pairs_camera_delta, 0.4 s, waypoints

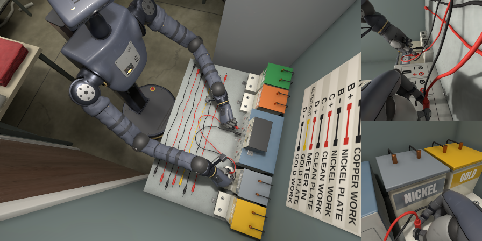R 245 260 848, 56 -5 83, 45 85 -26, 0, tips 15 37 125, 16 60 125, 7 45 63, -10 43 56, -22 41 51. L 291 32 923, 75 53 39, 37 -83 42, 1, tips 16 -35 124, 16 -58 126, 7 -46 62, -10 -43 56, -22 -42 51. Base. Camera 975, -5 -26 -97

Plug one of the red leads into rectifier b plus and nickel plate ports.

R: position x=+0 y=+1 z=+6 rotation rx=+0.2 ry=+0.4 rz=-0.1 grip=-1 thumb thumb_x=+1 thumb_y=+13 thumb_z=-4 index index_x=+2 index_y=-13 index_z=-4 middle middle_x=+0 middle_y=+0 middle_z=+0 ring ring_x=+0 ring_y=-1 ring_z=+0 little little_x=+0 little_y=+0 little_z=+0 | L: position x=+5 y=+2 z=+0 rotation rx=+0.1 ry=+0.2 rz=+1.0 grip=-1 thumb thumb_x=+1 thumb_y=-12 thumb_z=-4 index index_x=+2 index_y=+13 index_z=-4 middle middle_x=+0 middle_y=+0 middle_z=+0 ring ring_x=+0 ring_y=+0 ring_z=+0 little little_x=+0 little_y=+0 little_z=+0 | base forward=+0 left=+0 turn_left=+0.0
